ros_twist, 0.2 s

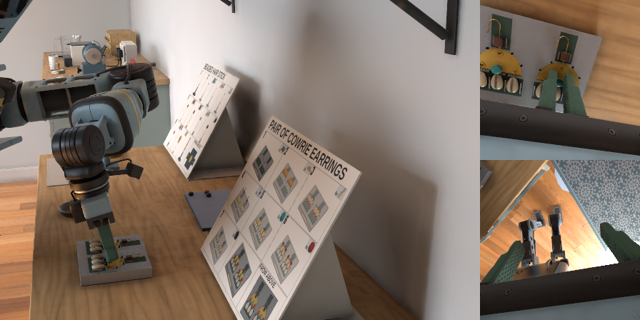R 289 -198 252, 0 0 -100, 0 -100 0, 110. L 450 39 42, 18 10 -98, 49 -87 0, 11. Base. Camera 982 -1059 530, -24 94 -26, 97 25 -2

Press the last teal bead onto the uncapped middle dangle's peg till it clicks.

right_twist: {linear: {x: 0.000, y: 0.000, z: 0.000}, angular: {x: 0.00, y: 0.00, z: 0.00}}
right_gripper: {position: 0.110}
left_twist: {linear: {x: 0.003, y: 0.001, z: -0.026}, angular: {x: 0.00, y: 0.00, z: 0.00}}
left_gripper: {position: 0.000}
cmd_vel: {linear: {x: 0.000, y: 0.000}, angular: {z: 0.00}}
